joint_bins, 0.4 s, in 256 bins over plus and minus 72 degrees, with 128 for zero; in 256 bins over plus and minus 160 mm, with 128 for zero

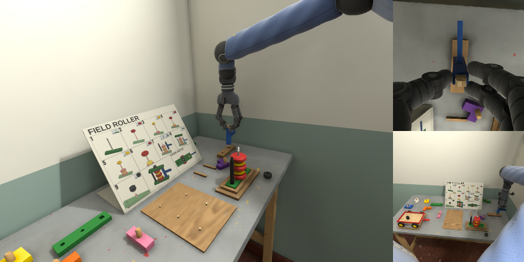R joints 116 9 -128 69 -67 35 -71, 950 -53 134, 0 0 -100, -77 -64 0, 16, tips 0 -18 176, 15 21 178, -15 19 178. Torso joints 568. Base. Camera 124 276 423, 93 -19 -32, -22 -97 -7

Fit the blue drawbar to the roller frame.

134 131 132 136 124 128 131 1 128 128 128 128 128 128 128 128 128 128 128 128 128
